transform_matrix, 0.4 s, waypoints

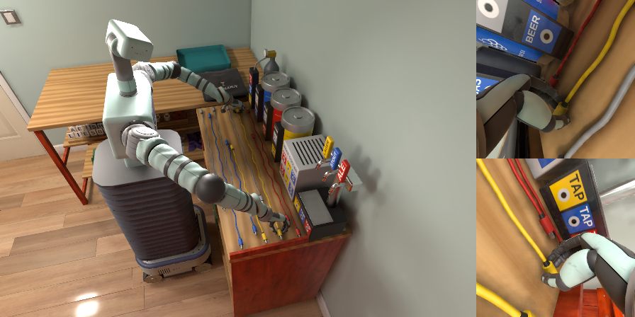R 512 -448 14, 6 -33 -94, 100 -1 7, 19, tips 12 24 104, 20 56 105, 5 55 105. L 533 392 14, 8 31 -95, -100 4 -7, 20, tips 13 -23 104, 20 -56 105, 5 -56 105. Base. Camera 206 -1023 1114, 15 67 -72, 97 -23 -1
right matrix: 0.031 0.997 0.064 0.512 0.946 -0.008 -0.325 -0.448 -0.324 0.071 -0.943 0.014; gripper: 0.019; thumb: 0.012 0.024 0.104; index: 0.020 0.056 0.105; middle: 0.005 0.055 0.105
left matrix: -0.019 -0.997 0.077 0.533 -0.950 0.042 0.311 0.392 -0.313 -0.067 -0.947 0.014; gripper: 0.020; thumb: 0.013 -0.023 0.104; index: 0.020 -0.056 0.105; middle: 0.005 -0.056 0.105
base: 0.000 0.000 0.000

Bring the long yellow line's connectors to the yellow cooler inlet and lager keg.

right matrix: 0.030 0.998 0.060 0.511 0.945 -0.009 -0.327 -0.449 -0.325 0.066 -0.943 0.012; gripper: 0.010; thumb: 0.012 0.028 0.104; index: 0.020 0.050 0.105; middle: 0.005 0.050 0.105
left matrix: -0.021 -0.997 0.073 0.533 -0.949 0.042 0.312 0.392 -0.314 -0.063 -0.947 0.012; gripper: 0.012; thumb: 0.013 -0.027 0.104; index: 0.020 -0.052 0.105; middle: 0.005 -0.051 0.105
